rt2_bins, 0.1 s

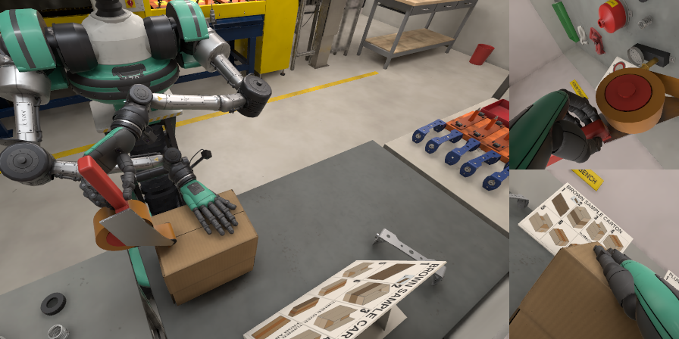R 470 87 129, 45 11 -89, 86 20 47, 29, tips 55 104 74, 26 144 96, 4 154 101, -19 148 93, -40 122 86. L 499 -112 380, 96 4 -27, 2 98 21, 16, tips 10 -36 124, 23 -67 124, 6 -67 125, -13 -67 122, -29 -67 109. Base. Camera 895 -71 796, -60 39 -70, 49 87 7

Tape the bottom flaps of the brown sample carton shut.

0 128 128 128 128 128 128 179 129 128 128 128 128 128 128 128 128 128 126 130 128 128 128 128 128 125 128 128 128 252 128 128 128 128 128 128 128 128 128 128 128 128 128 128 128 128 128 128
